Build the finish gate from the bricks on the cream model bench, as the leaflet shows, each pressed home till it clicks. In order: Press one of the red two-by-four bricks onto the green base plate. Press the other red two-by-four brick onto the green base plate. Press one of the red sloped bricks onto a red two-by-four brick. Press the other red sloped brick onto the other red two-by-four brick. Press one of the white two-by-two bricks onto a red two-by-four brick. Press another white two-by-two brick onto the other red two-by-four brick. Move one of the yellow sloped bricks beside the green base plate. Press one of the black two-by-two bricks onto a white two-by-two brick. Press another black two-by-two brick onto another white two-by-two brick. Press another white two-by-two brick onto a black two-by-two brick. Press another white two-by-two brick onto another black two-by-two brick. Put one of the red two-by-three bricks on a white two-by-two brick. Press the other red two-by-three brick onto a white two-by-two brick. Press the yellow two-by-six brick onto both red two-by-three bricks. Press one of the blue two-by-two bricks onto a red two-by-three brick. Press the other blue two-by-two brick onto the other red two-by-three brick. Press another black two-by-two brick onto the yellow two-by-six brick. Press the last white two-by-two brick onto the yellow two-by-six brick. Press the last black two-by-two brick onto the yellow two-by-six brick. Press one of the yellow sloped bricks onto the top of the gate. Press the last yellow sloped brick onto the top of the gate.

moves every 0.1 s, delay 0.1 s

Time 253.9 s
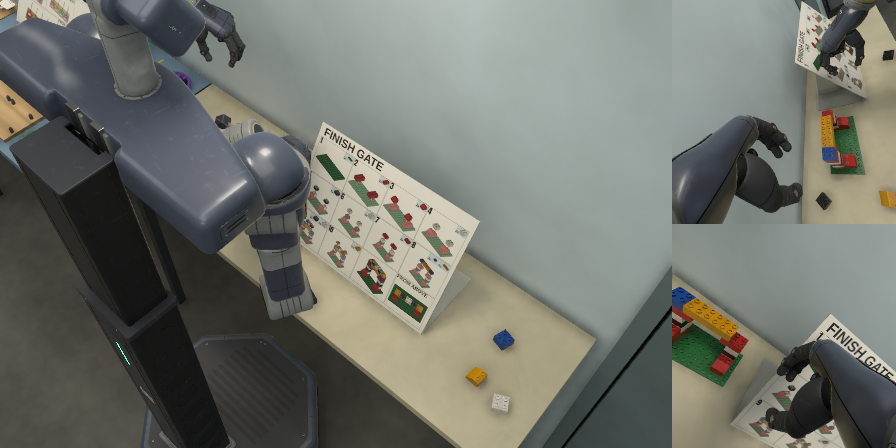C553 R476788492500600501566499575043t515517624i523576625m506576625r490541566l479539560e477780406 L432758559500600500402500522042t515482625i524425625m506425625r490459566l479461559e361751527

R530500456499500499500
R532501456
R532502457
R533503458
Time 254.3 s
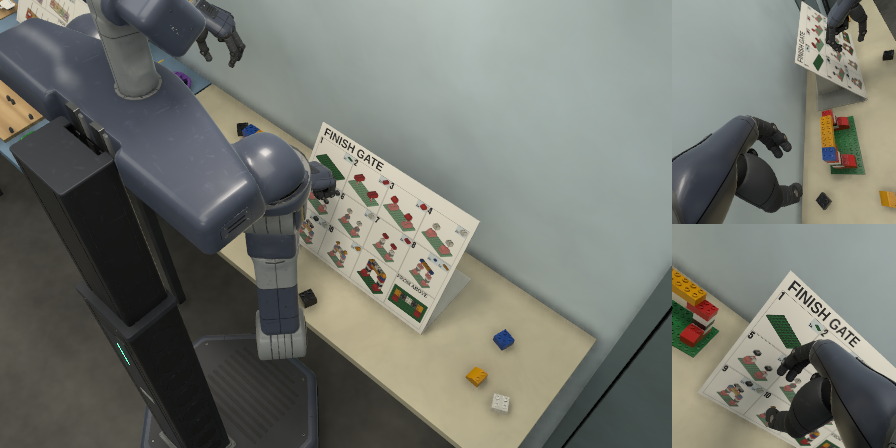C553 R488788476501600500566500575043t515517624i523576625m506576625r490541566l479539560e475777388 L432758559500600500402500522042t515482625i524425625m506425625r490459566l479461559e361751527

R534504459
R534505460e480473459
R535507461499501500500e481474467
R536508461e482476475
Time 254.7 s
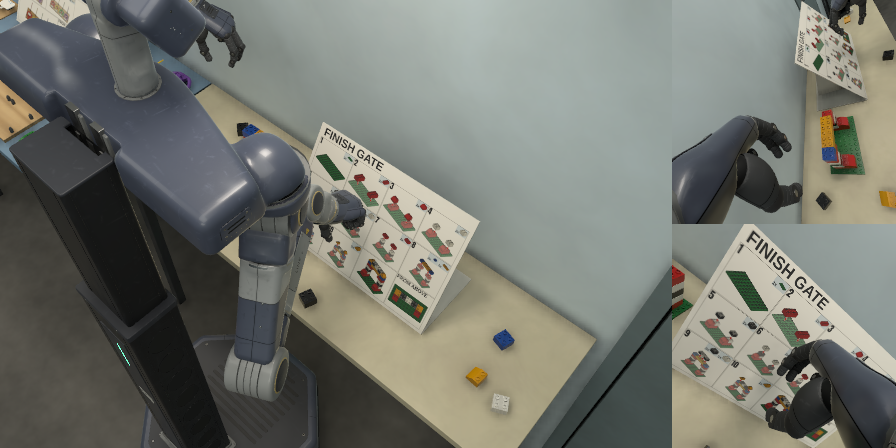C553 R503790458501600499566500575043t515517624i523576625m506576625r490541566l479539560e467766367 L432758559500600500402500522042t515482625i524425625m506425625r490459566l479461559e361751527

R537508462500502500500e485480481
R538507463e491485486
R540507465501503500500e498490491
R541507467e505495494
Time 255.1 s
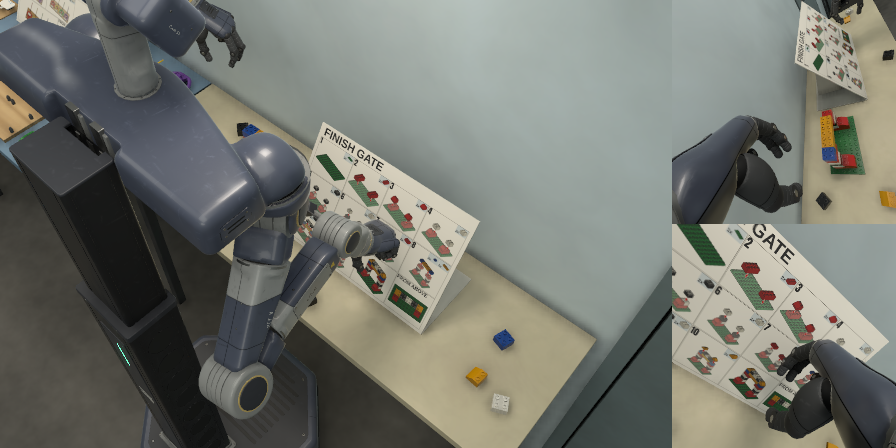C553 R522793439501600499568501574043t515517624i523576625m506576625r490541566l479539560e461756357 L432758559500600500402500522042t515482625i524425625m506425625r490459566l479461559e361751527

R542508469500503499500e511499496
R544508471500503499500
R545508473500503500500
R545509476500503500500
